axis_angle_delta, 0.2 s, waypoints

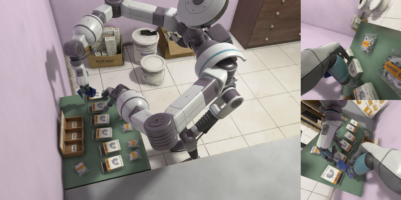R 727 -128 948, -4 -27 -96, 10 96 -27, 0, tips 20 49 154, 31 64 156, 5 63 155. L 644 -65 847, 59 -7 -81, 12 99 0, 52, tips 21 -8 153, 21 -107 155, 9 -54 93. Base. Camera 724 993 2036, -23 -63 -74, -95 31 3

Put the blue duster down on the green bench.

right position: 3.1 1.8 0.5; rotation: 0.88 -0.03 0.47 6.3; thumb: 0.3 1.8 -0.6; index: -0.1 -1.3 -0.4; middle: 0.1 -0.5 -0.2
left position: 1.0 2.9 1.9; rotation: 0.17 0.99 0.00 4.7; gripper: 5.2; thumb: 0.0 0.0 0.0; index: 0.0 0.0 0.0; middle: 0.0 0.0 0.0
base: 0.0 0.0 0.0
